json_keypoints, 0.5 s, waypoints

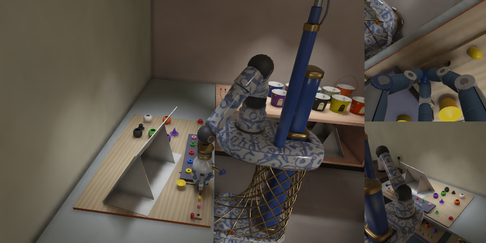R 290 377 40, 0 0 -100, 86 50 0, 8, tips 0 -13 146, 10 6 146, -10 6 146. Base. Camera 309 1219 787, 8 -88 -47, -99 -12 6
{"arm": {"points": [289.8, 377.0, 160.4, 277.8, 370.1, 40.3, 302.1, 384.3, 40.4], "thumb": [0.0, -12.5, 146.0], "index": [10.4, 5.8, 146.2], "middle": [-10.3, 5.7, 146.4]}, "base": [0.0, 0.0, 0.000]}

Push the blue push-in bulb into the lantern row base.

{"arm": {"points": [294.7, 365.6, 206.9, 286.2, 360.9, 86.8, 303.5, 370.9, 86.9], "thumb": [0.0, -0.4, 139.2], "index": [-4.6, -3.2, 136.2], "middle": [5.3, -3.3, 136.0]}, "base": [0.1, 0.0, 0.000]}
